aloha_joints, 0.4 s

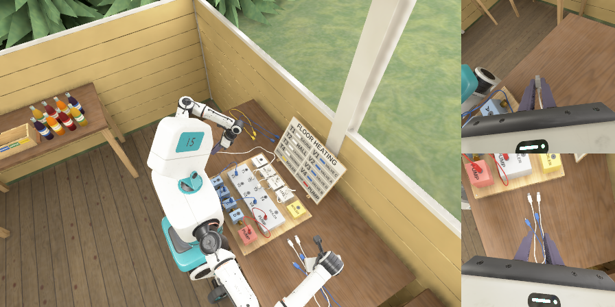R joints 108 90 -97 101 -77 92 -54, 390 -454 179, 10 22 -97, 92 -39 1, 30. L joints 105 56 -122 106 106 -105 6, 296 366 101, -56 28 -78, 60 79 -15, 15. Torso joints 346. Base. Camera 28 -599 1383, 22 56 -80, 88 -46 -8
[1.827, 0.973, -2.122, 1.848, 1.858, -1.841, 0.112, 0.12, 1.881, 1.564, -1.695, 1.769, -1.339, 1.604, -0.941, 0.23, 0.346, 0.000, 0.000, 0.000]

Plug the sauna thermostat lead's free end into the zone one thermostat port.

[1.980, 1.155, -1.943, 1.890, 2.033, -1.787, -0.249, 0.00, 1.656, 1.443, -1.863, 1.207, -0.844, 1.616, -1.838, 0.23, 0.348, 0.000, 0.000, 0.000]
